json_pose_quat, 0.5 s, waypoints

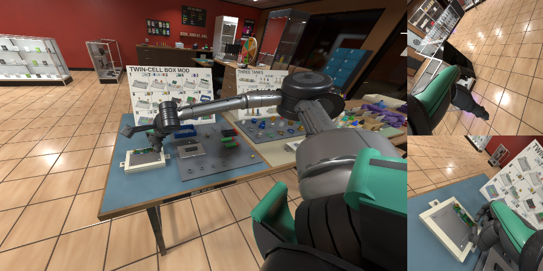R 534 -194 35, 5 1 -100, 100 -4 5, 4, tips 18 34 106, 19 60 108, 7 44 72, -9 41 65, -21 40 58. L 477 360 297, 0 0 -100, -85 -53 0, 96, tips 15 12 123, 21 -106 124, 4 -106 125, -13 -107 122, -28 -104 102. Base. Head -40 30. Camera 130 -58 400, 59 -56 -59, -64 -76 9
{"right": {"position": [0.534, -0.194, 0.035], "rotation": [0.017, 0.721, 0.692, 0.021], "gripper": 0.004, "thumb": [0.018, 0.034, 0.106], "index": [0.019, 0.060, 0.108], "middle": [0.007, 0.044, 0.072], "ring": [-0.009, 0.041, 0.065], "little": [-0.021, 0.040, 0.058]}, "left": {"position": [0.477, 0.360, 0.297], "rotation": [0.000, -0.875, 0.484, -0.001], "gripper": 0.096, "thumb": [0.015, 0.012, 0.123], "index": [0.021, -0.106, 0.124], "middle": [0.004, -0.106, 0.125], "ring": [-0.013, -0.107, 0.122], "little": [-0.028, -0.104, 0.102]}, "base": [0.000, 0.000, 0.000], "head": [-0.704, 0.522]}

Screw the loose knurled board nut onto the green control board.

{"right": {"position": [0.535, -0.194, 0.036], "rotation": [0.017, 0.721, 0.692, 0.022], "gripper": 0.000, "thumb": [0.012, 0.039, 0.105], "index": [0.025, 0.052, 0.107], "ring": [-0.009, 0.041, 0.064]}}
